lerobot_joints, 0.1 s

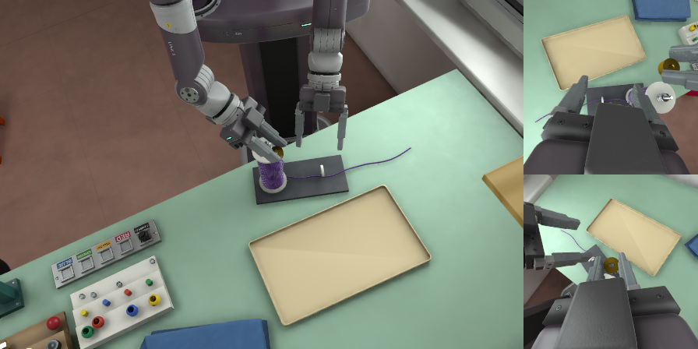R joints -1 15 48 104 -73 -40 16, 428 -45 243, 34 62 -71, 88 -47 1, 29. L joints -26 -11 83 95 16 -28 -5, 402 53 211, 63 -16 -76, -24 -97 1, 80. Torso joints 802. Base. Camera 972 -35 1089, -50 -5 -87, 9 99 -11
{"right_j1.pos": -1.1, "right_j2.pos": 15.0, "right_j3.pos": 48.4, "right_j4.pos": 104.0, "right_j5.pos": -72.9, "right_j6.pos": -40.0, "right_j7.pos": 16.2, "right_grip.pos": 30, "left_j1.pos": -26.3, "left_j2.pos": -11.5, "left_j3.pos": 83.3, "left_j4.pos": 95.3, "left_j5.pos": 16.4, "left_j6.pos": -28.0, "left_j7.pos": -4.8, "left_grip.pos": 85, "t1.pos": 802.0, "forward.pos": 0.0, "left.pos": 0.0, "turn_left.pos": 0.0}

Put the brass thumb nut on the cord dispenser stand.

{"right_j1.pos": 3.1, "right_j2.pos": 10.3, "right_j3.pos": 50.9, "right_j4.pos": 109.6, "right_j5.pos": -77.1, "right_j6.pos": -42.2, "right_j7.pos": 12.6, "right_grip.pos": 27, "left_j1.pos": -26.3, "left_j2.pos": -12.2, "left_j3.pos": 82.6, "left_j4.pos": 96.1, "left_j5.pos": 16.8, "left_j6.pos": -27.4, "left_j7.pos": -5.3, "left_grip.pos": 85, "t1.pos": 797.5, "forward.pos": 0.1, "left.pos": 0.1, "turn_left.pos": 0.0}
